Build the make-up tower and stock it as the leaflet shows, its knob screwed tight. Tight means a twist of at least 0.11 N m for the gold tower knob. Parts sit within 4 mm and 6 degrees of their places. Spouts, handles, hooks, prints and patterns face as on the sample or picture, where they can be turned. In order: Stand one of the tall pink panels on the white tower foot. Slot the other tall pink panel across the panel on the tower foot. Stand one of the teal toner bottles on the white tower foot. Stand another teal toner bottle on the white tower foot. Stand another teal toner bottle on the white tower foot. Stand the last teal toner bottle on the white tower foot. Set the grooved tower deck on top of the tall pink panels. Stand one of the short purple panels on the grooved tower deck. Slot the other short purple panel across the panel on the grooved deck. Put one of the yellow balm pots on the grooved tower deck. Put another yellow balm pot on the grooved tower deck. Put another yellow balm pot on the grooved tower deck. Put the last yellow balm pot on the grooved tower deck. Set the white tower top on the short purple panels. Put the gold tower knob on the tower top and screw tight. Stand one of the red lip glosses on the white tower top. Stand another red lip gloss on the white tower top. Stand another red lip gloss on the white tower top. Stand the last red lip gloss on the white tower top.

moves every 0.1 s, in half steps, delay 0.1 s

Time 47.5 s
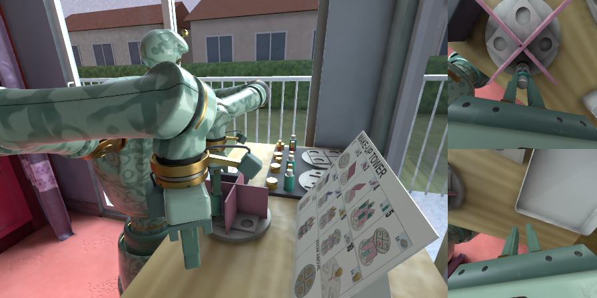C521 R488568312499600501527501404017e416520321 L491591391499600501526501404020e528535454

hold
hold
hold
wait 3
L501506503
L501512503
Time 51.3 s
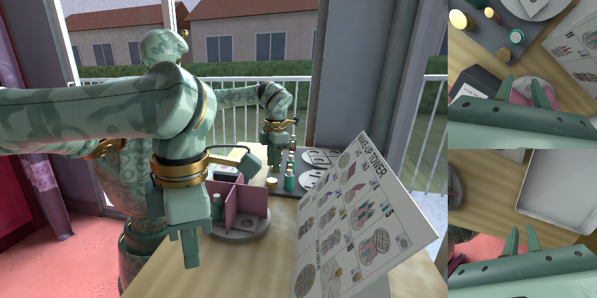C521 R488568312499600501527501404017e416520321 L541588423498600500518500402037e545541496

L570516547e503520543
L547512534
L527508518
hold
hold
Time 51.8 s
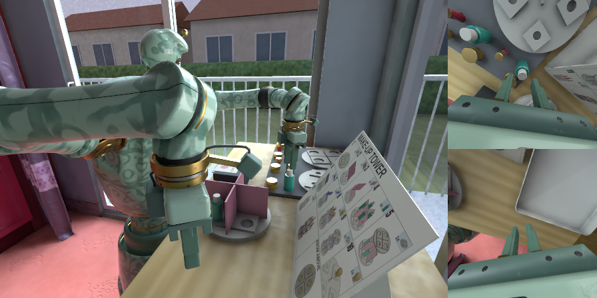C521 R488568312499600501527501404017e416520321 L553590431499600499517499401037e545545503

hold
hold
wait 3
L497516501
L499532502
L500540500
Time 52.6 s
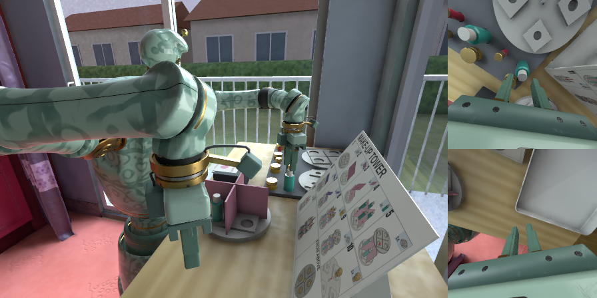C521 R488568312499600501527501404017e416520321 L553593431499600499517500401037e545547503

L500536500
L499522502
hold
hold
L500500500500502500481
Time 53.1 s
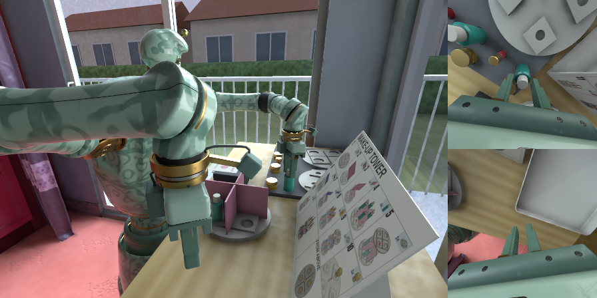C521 R488568312499600501527501404017e416520321 L553598431499600499517500402037e545550504

hold
hold
hold
L497498501
L497486501
L497468498
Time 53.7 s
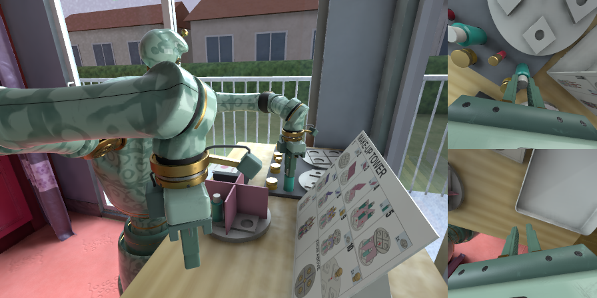C521 R488568312499600501527501404017e416520321 L553598431499600499516500401020e545550503

L487448483
L471432467
L454434448
L443442435
L439444430
